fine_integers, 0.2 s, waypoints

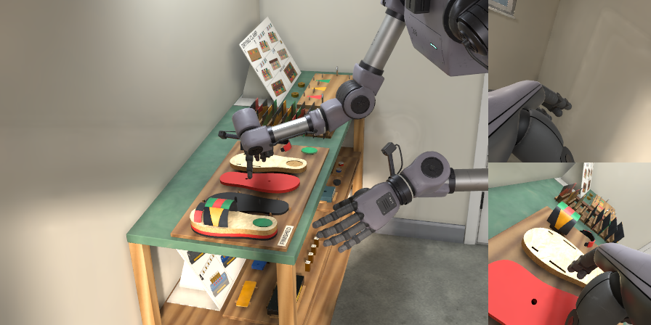R 462 -348 76, 0 0 -100, -42 -91 0, 96, tips 15 -12 123, 26 105 124, 5 106 125, -11 40 66, -27 38 60. L 390 323 296, 76 -38 -53, -52 -84 -14, 96, tips 15 12 123, 26 -105 124, 5 -106 125, -16 -106 122, -40 -102 103. Base. Camera 658 1403 1010, -8 -88 -46, -99 12 -6
46213,-34793,7608,-30672,6773,-15,9600,1501,-1227,12299,2592,10547,12442,500,10637,12531,-1127,3975,6613,-2705,3769,6000,39025,32330,29616,24973,-8164,14436,9600,1501,1196,12309,2592,-10543,12444,500,-10619,12530,-1612,-10637,12167,-3972,-10203,10318,0,0,0

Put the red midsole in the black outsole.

46436,-34740,6409,-30670,6774,-23,9600,1501,-977,12349,2592,10447,12442,500,10487,12531,-1117,3976,6603,-2674,3776,5991,39049,32321,29602,24970,-8163,14439,9600,1500,1195,12310,2591,-10540,12445,500,-10616,12531,-1612,-10636,12167,-3972,-10201,10319,6,16,-2
